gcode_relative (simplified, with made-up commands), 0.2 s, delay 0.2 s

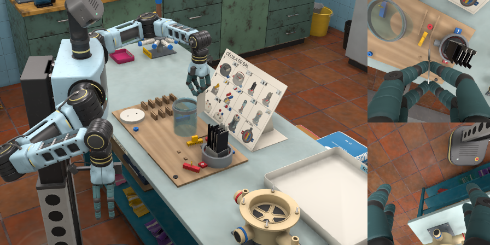R 132 -490 318, 0 0 -100, 0 100 0, 112, tips 19 -66 131, 19 66 131, -19 66 131, -19 -66 131. L 480 153 302, -1 1 -100, 74 -67 -1, 0, tips 18 6 130, 19 -5 131, -19 -4 130, -19 6 130. Base. Camera 248 -1570 1248, 8 84 -53, 100 -10 0

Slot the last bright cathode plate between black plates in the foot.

T1 G91 G1 X0.0 Y-0.4 Z-0.2
T2 G91 G1 X10.3 Y-17.2 Z1.3 A-0.1 B-0.1 C-3.8 S0.0
